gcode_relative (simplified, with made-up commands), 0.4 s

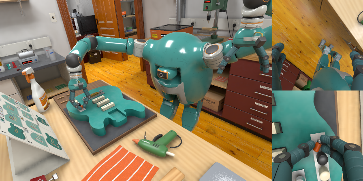R 585 -267 942, 21 16 -96, 94 -32 15, 10, tips 0 -14 145, 12 13 146, -12 14 146. L 287 380 1134, 0 1 -100, 50 -87 0, 126, tips 0 75 145, 12 -74 147, -12 -74 147. Base. Camera 959 438 1397, -67 -57 -48, -60 79 -11

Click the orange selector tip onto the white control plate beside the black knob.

T1 G91 G1 X-0.2 Y-0.8 Z0.5 A0.0 B0.0 C0.0 S0.0
T1 M100 (thumb) 0.0 -0.2 0.2
T1 M100 (index) 0.0 0.8 0.4
T1 M100 (middle) 0.0 -3.9 0.3
